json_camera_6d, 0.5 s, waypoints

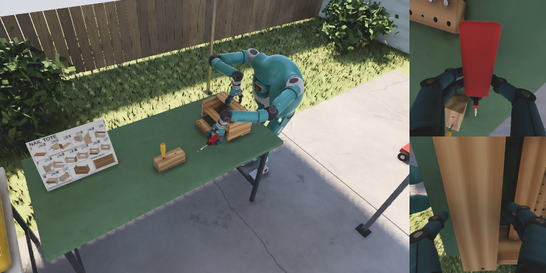R 210 -235 2020, -5 73 68, -83 35 -44, 108, tips 0 -63 146, 12 62 147, -12 62 147. L 54 29 1823, -31 66 68, 67 66 -34, 35, tips 0 26 144, 12 -27 146, -12 -26 146. Base. Camera 1359, 5 -73 -68
{"right": {"position": [0.210, -0.235, 2.020], "rotation": [0.560, 0.589, -0.583, -0.827, 0.352, -0.439], "gripper": 0.108, "thumb": [0.000, -0.063, 0.146], "index": [0.012, 0.062, 0.147], "middle": [-0.012, 0.062, 0.147]}, "left": {"position": [0.054, 0.029, 1.823], "rotation": [0.674, -0.356, 0.648, 0.672, 0.660, -0.336], "gripper": 0.035, "thumb": [0.000, 0.026, 0.144], "index": [0.012, -0.027, 0.146], "middle": [-0.012, -0.026, 0.146]}, "base": [0.000, 0.000, 0.000]}

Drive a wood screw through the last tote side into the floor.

{"right": {"position": [0.210, -0.235, 2.020], "rotation": [0.560, 0.589, -0.583, -0.827, 0.351, -0.439], "gripper": 0.108, "thumb": [0.000, -0.063, 0.146], "index": [0.012, 0.062, 0.147], "middle": [-0.012, 0.062, 0.147]}, "left": {"position": [0.066, -0.028, 1.822], "rotation": [0.373, -0.721, 0.584, 0.797, 0.572, 0.197], "gripper": 0.020, "thumb": [0.000, -0.012, 0.124], "index": [0.012, 0.006, 0.133], "middle": [-0.012, 0.007, 0.133]}, "base": [0.000, 0.000, 0.000]}
